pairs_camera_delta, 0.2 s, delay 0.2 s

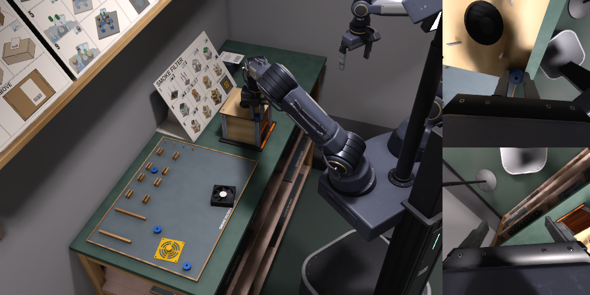R 493 -322 1739, 7 71 70, -85 40 -33, 110. L 137 -123 1791, 7 71 70, 97 12 -22, 25. Base. Camera 1345, -7 -71 -70

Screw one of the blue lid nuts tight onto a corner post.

R: position x=+0 y=+0 z=+0 rotation rx=+0.0 ry=+0.0 rz=+0.0 | L: position x=+0 y=+0 z=+1 rotation rx=+2.7 ry=+28.9 rz=+28.2 grip=-25 | base forward=+0 left=+0 turn_left=+0.0
